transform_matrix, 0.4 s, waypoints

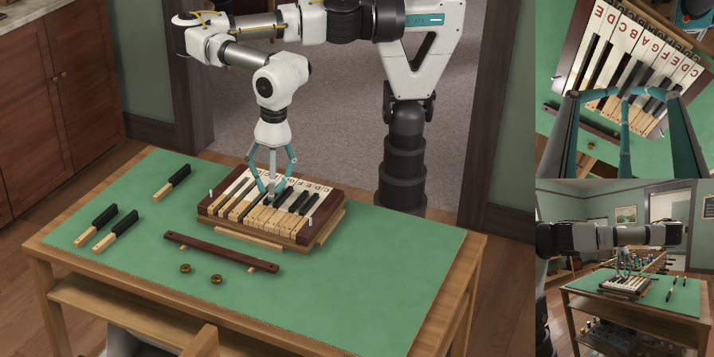R 391 -413 91, -3 -6 -100, 51 86 -7, 25, tips 0 -19 200, 16 10 199, -16 10 199. Base. Camera 1845 -456 1072, -84 2 -54, 4 100 -3
matrix: -0.857 0.514 -0.030 0.391 0.515 0.855 -0.058 -0.413 -0.004 -0.066 -0.998 0.091; gripper: 0.025; thumb: 0.000 -0.019 0.200; index: 0.016 0.010 0.199; middle: -0.016 0.010 0.199
base: 0.000 0.000 0.000

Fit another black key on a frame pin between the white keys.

matrix: -0.857 0.514 -0.031 0.388 0.515 0.855 -0.059 -0.419 -0.004 -0.066 -0.998 0.097; gripper: 0.030; thumb: 0.000 -0.022 0.200; index: 0.019 0.011 0.199; middle: -0.019 0.011 0.200
